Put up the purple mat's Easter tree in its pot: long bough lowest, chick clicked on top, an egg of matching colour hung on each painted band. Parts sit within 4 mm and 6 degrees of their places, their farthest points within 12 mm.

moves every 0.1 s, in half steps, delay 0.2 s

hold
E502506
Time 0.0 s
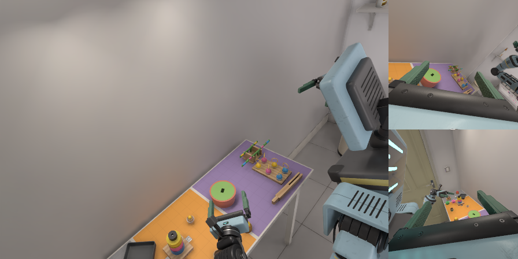C535 R588615437411507456455496589110e658674502 L500670378506507600594466497110e545717291

E505519
E508529
E507526
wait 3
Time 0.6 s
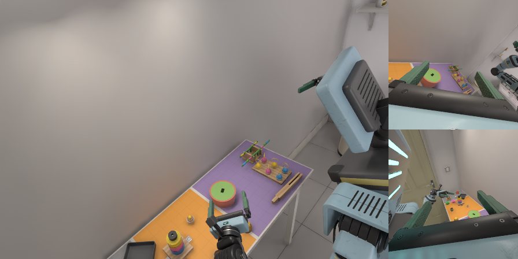C535 R588615437411507456455496589110e658674502 L500670378506507600594466497110e545717291

hold
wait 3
R502494499 L500494500
R502480499e504480499 L500480500e501478494
R502464499e508464497 L502464499e502460493
R503452498501500502500e509452495 L502452499501500502500e500450493
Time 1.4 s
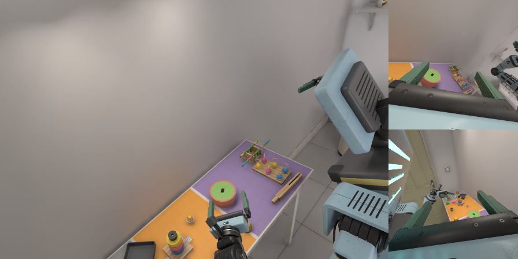C535 R588615437411507456455496589110e658674502 L500670378506507600594466497110e545716291

R502446499e505446496 L500446500e494448492
R500446500e505446496 L500446500e492448493
R499454498e505454496 L500452500e498454497
R500460500e506460495 L500458500e502458499
R502458499e509458495 L500456500e500456497
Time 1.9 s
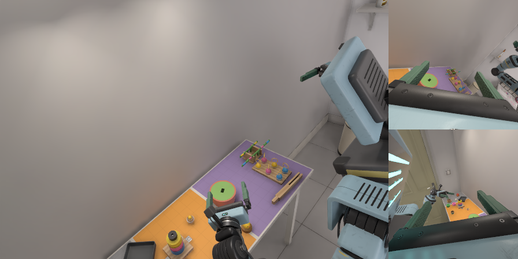C535 R589601437411506456455495589110e659661501 L500657378506507600594467497110e544704289

R502460499e511458494 L500458500e502456496
R500460500e511458494 L500460500e502456496
R498460501e511460494 L499460498e503456498
R498464501e514464492 L499464498e505456496
R498474504e518472491 L498476501e512460496
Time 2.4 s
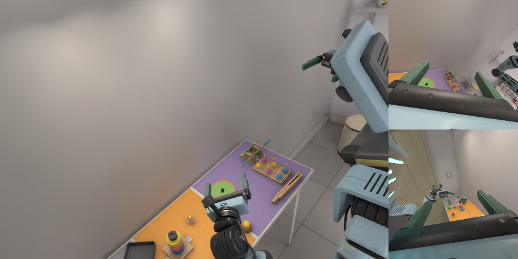C535 R589590437411506456455495589110e662649500 L501645378506506600594467497110e544692289

R496490505499500498500e515486493 L500492503499500498500e511474494
R496502505 L500502503
L498506501
hold
hold
